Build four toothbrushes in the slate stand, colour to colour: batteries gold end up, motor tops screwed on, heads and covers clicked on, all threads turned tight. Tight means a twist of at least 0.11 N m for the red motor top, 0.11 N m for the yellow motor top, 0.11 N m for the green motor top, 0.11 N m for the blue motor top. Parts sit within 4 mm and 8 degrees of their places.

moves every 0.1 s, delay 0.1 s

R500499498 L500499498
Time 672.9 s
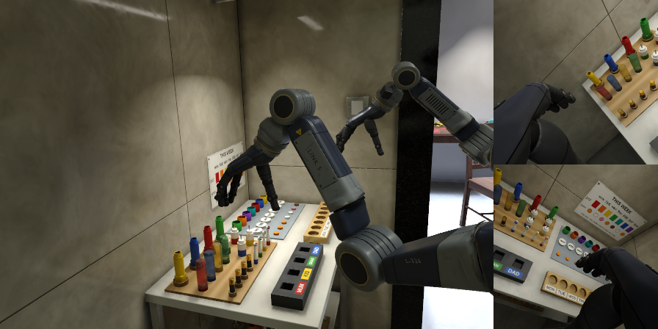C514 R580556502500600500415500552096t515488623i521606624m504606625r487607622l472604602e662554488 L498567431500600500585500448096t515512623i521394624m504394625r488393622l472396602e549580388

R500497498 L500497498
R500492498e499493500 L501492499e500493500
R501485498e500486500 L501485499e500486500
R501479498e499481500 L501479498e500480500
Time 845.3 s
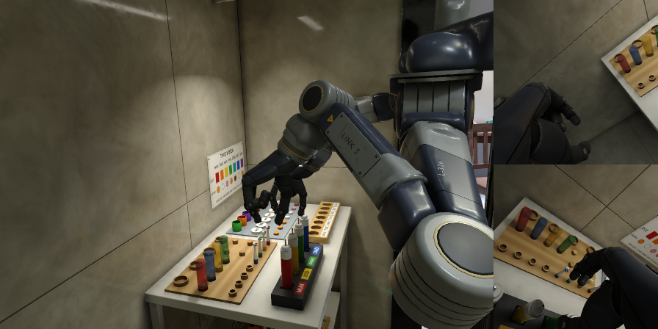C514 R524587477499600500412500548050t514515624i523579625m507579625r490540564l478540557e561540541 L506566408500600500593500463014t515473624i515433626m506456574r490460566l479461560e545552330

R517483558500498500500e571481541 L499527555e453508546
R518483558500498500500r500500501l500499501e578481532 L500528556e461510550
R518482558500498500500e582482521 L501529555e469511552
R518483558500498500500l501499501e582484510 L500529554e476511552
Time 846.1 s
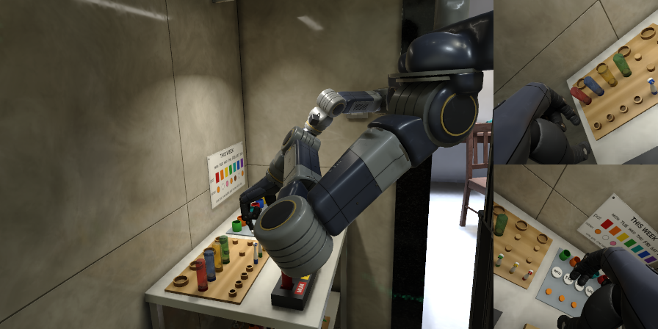C514 R536572529500600500409500542050t515515624i523579625m507579625r490540566l479539560e626525562 L502592456500600499593500464014t515473624i515433626m506456574r490460566l479461560e513559371

R517485558500498500500e539495484 L498531553e500505548
R517486556501497500500e528497487 L498531551e503504546
R516487553501497500500e519499490 L498531548e505503544
R513490543e511502494 L498526538
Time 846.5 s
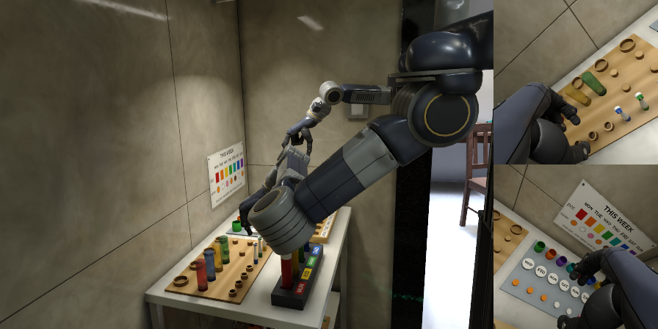C514 R543565559500600500408500538050t515515624i523579625m507579625r490540566l479539560e647523555 L500608483500600499594500465014t515473624i515433626m506456574r490460566l479461560e512562398

R509495530500499500500e506503497 L498518526
R505498514 L498509513
R502498503
R501498498501500500500
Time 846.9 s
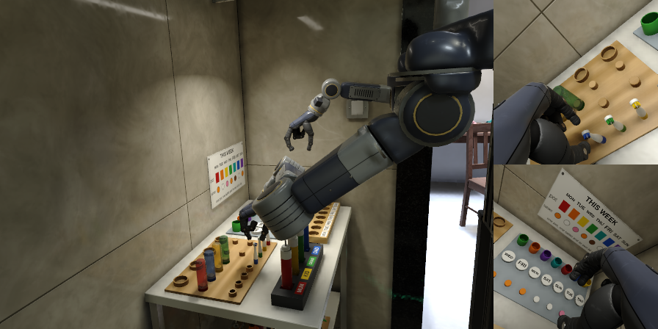C514 R546564570500600499407500537050t515515624i523579625m507579625r490540566l479539560e648523554 L500615493500600499594500465014t515473624i515433626m506456574r490460566l479461560e514562405

L500499498
hold
hold
L500499499
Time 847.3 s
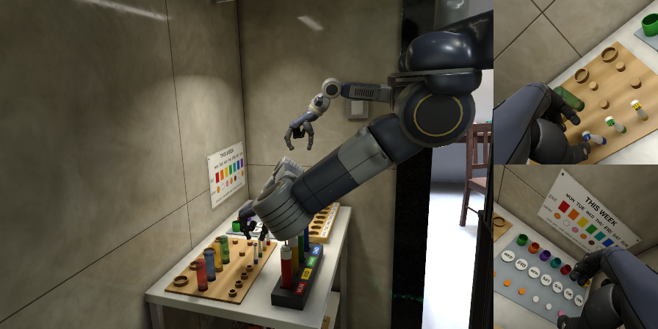C514 R546563570500600500407500537050t515515624i523579625m507579625r490540566l479539560e648523554 L499615493500600500594500465014t515473624i515433626m506456574r490460566l479461560e514562405

R500499498 L499499498
hold
hold
hold
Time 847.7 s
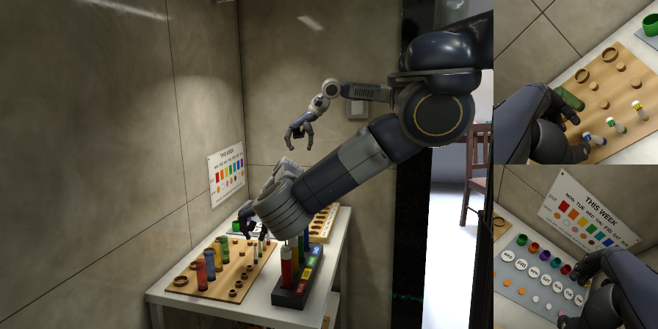C514 R546563570500600500407500537050t515515624i523579625m507579625r490540566l479539560e648523554 L499615493500600500594500465014t515473624i515433626m506456574r490460566l479461560e514562405

hold
L501509499t500496501i500506500
L501518498
L501513498t500495500i500507500
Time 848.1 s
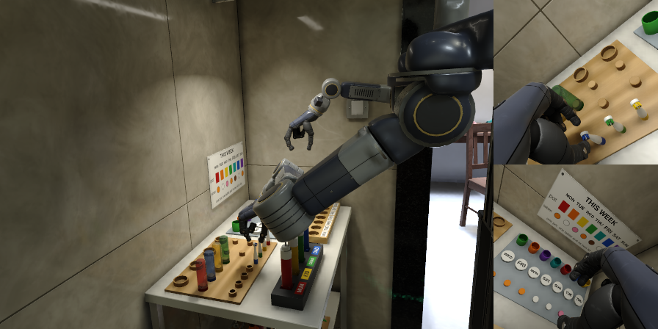C514 R546563570500600500407500537050t515515624i523579625m507579625r490540566l479539560e648523554 L499618493500600500594500465011t515472625i515436626m506456574r490460566l479461560e514562405

Lt500494500i501507500
Lt500494500i501507500
Lt500495500i501507500
L501500499t500496500i501506500
